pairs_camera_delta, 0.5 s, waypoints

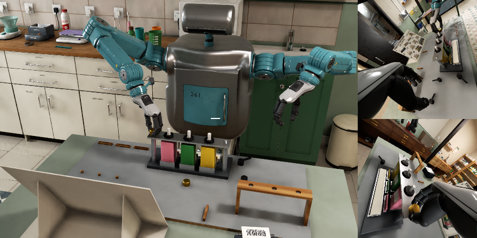R -95 41 1371, 2 88 47, 58 37 -72, 18, tips 14 30 124, 24 62 125, 7 63 125. L 360 1 1245, 0 89 46, 86 -24 45, 43, tips 15 -18 124, 24 -76 125, 6 -76 125. Base. Camera 834, 0 -89 -46

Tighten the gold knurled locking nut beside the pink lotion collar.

R: position x=+1 y=+0 z=+0 rotation rx=+0.7 ry=+29.9 rz=+16.0 grip=-14 thumb thumb_x=+3 thumb_y=+16 thumb_z=-5 index index_x=-2 index_y=-7 index_z=-2 middle middle_x=-1 middle_y=-9 middle_z=-3 | L: position x=+0 y=+0 z=+1 rotation rx=+0.3 ry=+0.4 rz=+0.2 grip=-1 thumb thumb_x=+0 thumb_y=+0 thumb_z=+0 index index_x=+0 index_y=+0 index_z=+0 middle middle_x=+0 middle_y=+0 middle_z=+0 | base forward=+0 left=+0 turn_left=+0.0
